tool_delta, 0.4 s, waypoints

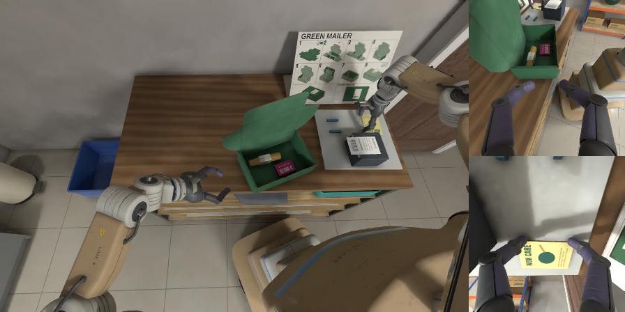R 580 782 536, 11 99 0, 6 -1 100, 68, tips 0 -41 146, 0 43 147. L -33 631 203, 72 62 32, 40 0 -92, 40, tips 0 29 146, 0 -28 147. Base. Camera 810, 0 91 42, 100 0 0

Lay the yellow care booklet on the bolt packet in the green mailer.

R444499508500500494478t500509499i500486499 L500500500500500500501t500500500i500499500 B500500500
